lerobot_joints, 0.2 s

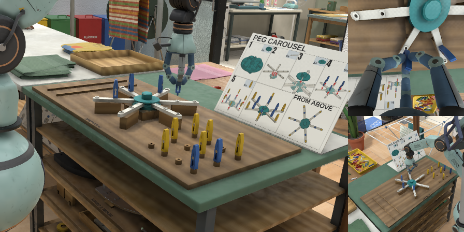R joints -8 36 80 -1 56 -48, 571 84 968, 2 1 -100, 55 83 2, 9, tips 0 -9 146, 13 7 146, -13 7 147. Torso joints 285. Base. Camera -295 -907 1302, 62 71 -32, 77 -63 8
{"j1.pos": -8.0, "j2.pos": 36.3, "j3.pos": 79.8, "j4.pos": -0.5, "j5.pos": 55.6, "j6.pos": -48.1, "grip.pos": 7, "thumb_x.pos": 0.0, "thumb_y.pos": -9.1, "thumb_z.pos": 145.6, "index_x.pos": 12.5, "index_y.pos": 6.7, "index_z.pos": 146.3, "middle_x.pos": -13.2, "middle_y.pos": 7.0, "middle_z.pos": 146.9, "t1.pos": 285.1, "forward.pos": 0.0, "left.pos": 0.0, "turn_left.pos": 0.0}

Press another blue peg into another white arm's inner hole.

{"j1.pos": -6.3, "j2.pos": 34.9, "j3.pos": 84.2, "j4.pos": 4.7, "j5.pos": 49.9, "j6.pos": -54.2, "grip.pos": 0, "thumb_x.pos": 0.0, "thumb_y.pos": -3.5, "thumb_z.pos": 142.7, "index_x.pos": -1.0, "index_y.pos": 2.2, "index_z.pos": 139.9, "middle_x.pos": 2.2, "middle_y.pos": 1.5, "middle_z.pos": 139.2, "t1.pos": 285.1, "forward.pos": 0.0, "left.pos": 0.0, "turn_left.pos": 0.0}
